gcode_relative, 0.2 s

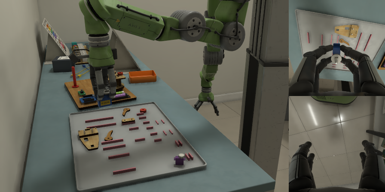R 71 -458 520, 0 0 -100, 99 13 0, 126, tips 18 -74 147, 18 74 147, -18 74 147, -18 -74 147. L 505 450 1000, 0 0 -100, 45 -89 -1, 15, tips 18 14 146, 18 -17 146, -18 -16 146, -18 14 146. Base. Camera 313 1284 1314, 8 -93 -36, -100 -7 -3

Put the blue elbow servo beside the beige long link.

T2 G91 G1 X26.2 Y-47.1 Z-0.2 A-0.1 B0.1 C8.4 S0.0
